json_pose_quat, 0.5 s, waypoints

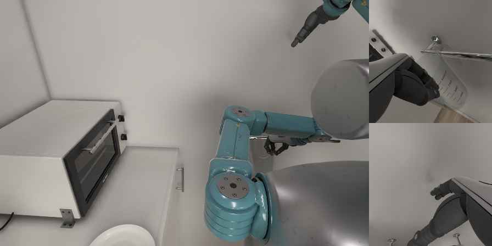R 578 -22 537, 29 43 -85, 89 -46 7, 96, tips 15 -12 123, 21 106 124, 4 106 125. L 532 -13 111, 27 -5 -96, -52 -85 -10, 0, tips 15 -40 124, 20 -51 126, 3 -53 124. Camera -229 304 613, 89 7 -45, 7 -100 0
{"right": {"position": [0.578, -0.022, 0.537], "rotation": [0.109, -0.817, -0.509, -0.248], "gripper": 0.096, "thumb": [0.015, -0.012, 0.123], "index": [0.021, 0.106, 0.124], "middle": [0.004, 0.106, 0.125]}, "left": {"position": [0.532, -0.013, 0.111], "rotation": [0.014, -0.951, 0.276, -0.140], "gripper": 0.000, "thumb": [0.015, -0.040, 0.124], "index": [0.020, -0.051, 0.126], "middle": [0.003, -0.053, 0.124]}}

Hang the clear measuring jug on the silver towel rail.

{"right": {"position": [0.578, -0.022, 0.536]}, "left": {"position": [0.539, -0.013, 0.070], "rotation": [0.035, -0.938, 0.274, -0.210], "thumb": [0.016, -0.065, 0.112], "index": [0.019, -0.032, 0.115], "middle": [0.005, -0.043, 0.118]}}
